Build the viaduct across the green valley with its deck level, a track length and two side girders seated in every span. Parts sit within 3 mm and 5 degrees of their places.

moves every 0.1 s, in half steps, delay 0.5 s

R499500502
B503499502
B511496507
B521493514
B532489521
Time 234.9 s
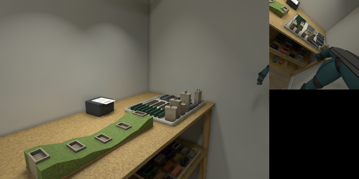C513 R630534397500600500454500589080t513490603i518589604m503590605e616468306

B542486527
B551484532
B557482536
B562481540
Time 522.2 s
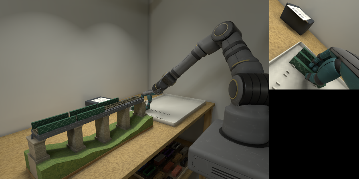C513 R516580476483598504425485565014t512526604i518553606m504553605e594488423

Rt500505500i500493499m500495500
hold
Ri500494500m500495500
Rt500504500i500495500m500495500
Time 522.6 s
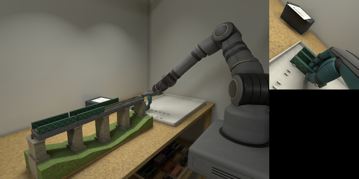C513 R516581476483598504425484565014t512526604i518553606m504553605e595489424

Rt500504500i500495500m500495500
Rt500501500i500497500m499500500
Rt501506498i499496498m500500499
Rt501511495i499493496m500498498
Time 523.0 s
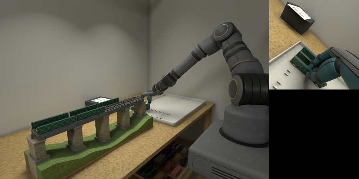C513 R516580476483598504425484565005t513530604i518547605m504548605e595489424

Rt502514495i499491496m500496498
hold
hold
hold
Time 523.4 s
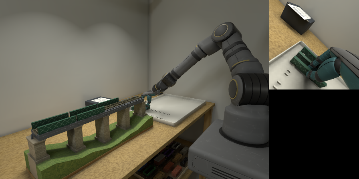C513 R516581476483598504425485565002t512530605i518545606m503545605e595489424

Rt501513495e493498498
Re490496495
Re490494495
Re490494495
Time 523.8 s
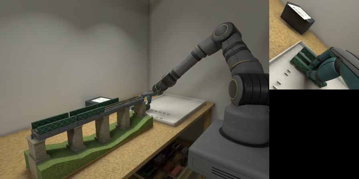C513 R516581476483598504425485565000t513532604i518545606m503545605e595489424

hold
Re490496495
Re490496495
Re487494495
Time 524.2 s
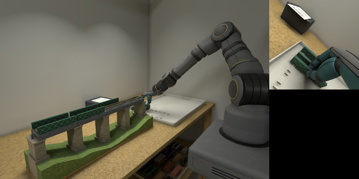C513 R516581476483598504425485565000t513532604i518545606m503545605e594488424

Re487494495
R499494501
R499478501
R497458497
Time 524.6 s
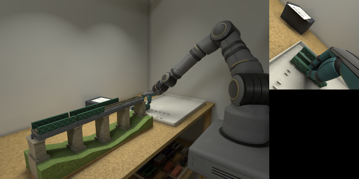C513 R516581476483598504425485565000t513532604i518545606m503545605e592487423

R490438487501500501500
R478424474503500503500
R460412461506500503500
R445406453507500504500
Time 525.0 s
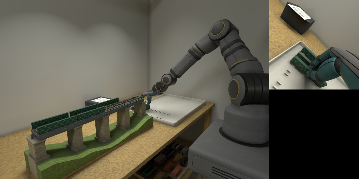C513 R516580476483598504425485565000t512532604i518545606m503545605e590486422

R432408446510500505500
R427416440510500505500
R423422436511498506500
R424430431511498506500t501512496i499490496m501496498e461478424
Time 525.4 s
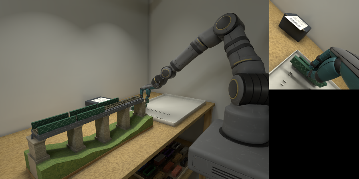C513 R514569473482598505426483565000t512532604i518545606m503545605e592482417

R434442430511500506500e469484427
R443450428508500506500e476488431
R451456419508500506500e489490436
R454458408508500506500
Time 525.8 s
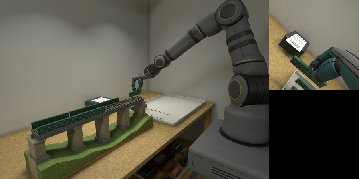C513 R501552463479597511426477563000t512532604i518545606m503545605e586473403

R465466396511500506500
R475474383510500507500
R488486377510500507500
R499498374508500506500
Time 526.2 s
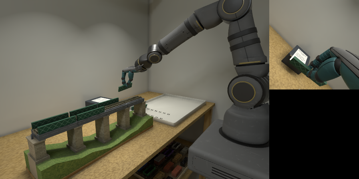C513 R489542450476596517427471561000t512532604i519544605m504545605e579470390

R509512379507500504500
R514524390507500504500
R512530408
R508534427
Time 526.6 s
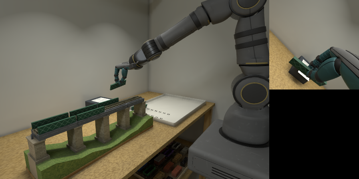C513 R483536430472593523428464559000t512532604i519544605m504545605e582468381

R501532446
R498528463
R496520479
hold
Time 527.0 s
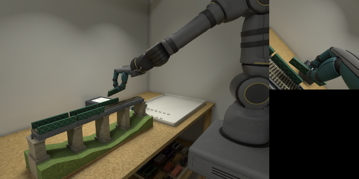C513 R484538409469591528429458557000t512532604i519544605m504545605e587468376

hold
Rt502513495
hold
hold
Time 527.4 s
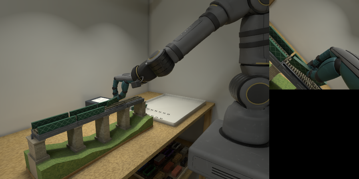C513 R484543399469591529430458557000t512532604i519544605m504545605e585468375

Rt503513495i498493497
hold
hold
hold
Rt502512496
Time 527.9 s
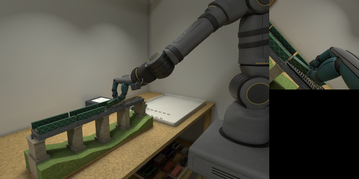C513 R484544398469591528429458557000t512532604i519544605m504545605e583468375

Ri500493497
hold
hold
hold
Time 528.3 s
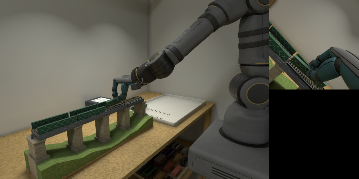C513 R484544398469591528429458557000t513532604i518545606m504545605e583468375

R501506504504500499500
R501512504507500499500
R503514503507500499500
R501512501
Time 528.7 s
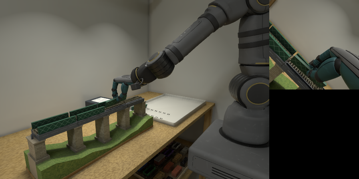C513 R484544398469591528429458557000t513532604i518545606m504545605e583468375

R503506500
R503502497499500499500
R501500499492502491500
R496500501483502483500
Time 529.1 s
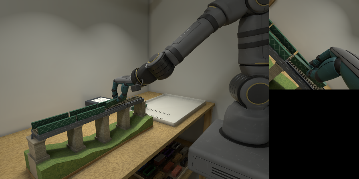C513 R484545398469590530429457556000t513532604i518545606m504545605e583468375

R491500505478504477500
R488500508475502477500
R490502510472502482500
R493506510472500488500
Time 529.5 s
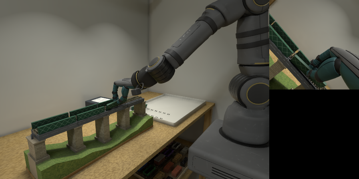C513 R485547398470590532429457556000t513532604i518545606m504545605e581468376

R497506511475500494500
R500506508482500498500
R501504507489500500500
R501502504
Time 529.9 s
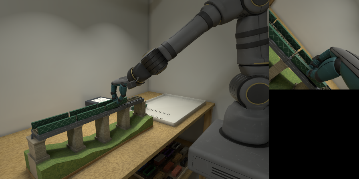C513 R484547398482596521426473561000t513532604i518545606m504545605e581468376

R500500503
hold
hold
Rt501506498i500496499m500498499
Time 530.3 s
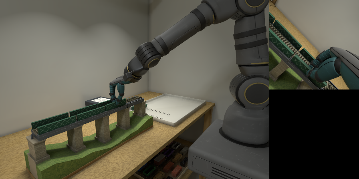C513 R483548399487599506425487565000t513532604i518545606m504545605e580468378

Rt501500500i500499500m500499500
Rt500499500i500501500m500501500
Rt500499500i500502500m500502500
Rt500498500i500502500m500503500
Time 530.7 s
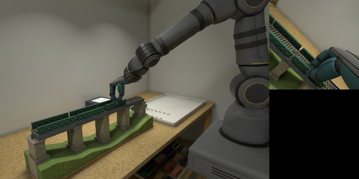C513 R483549399487599504425488565000t513532604i518545606m504545605e580469378

Rt500498500i500503500m500503500
Rt500496500i499505500m500504500
Ri499505499m500504500
hold
Rt499499500i500501500
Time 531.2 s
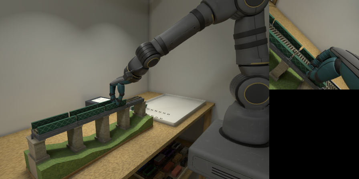C513 R483549399487599504425488565004t513530604i519547606m504547605e580469378

hold
hold
hold
hold
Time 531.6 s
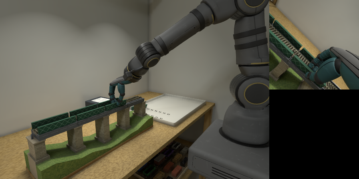C513 R483549399487599504425488565012t513527604i518551606m504551605e580469378

R501490501
R501474501
R501454507
R504442516
R508444534
R513458554499500499500
R519478578499502496500
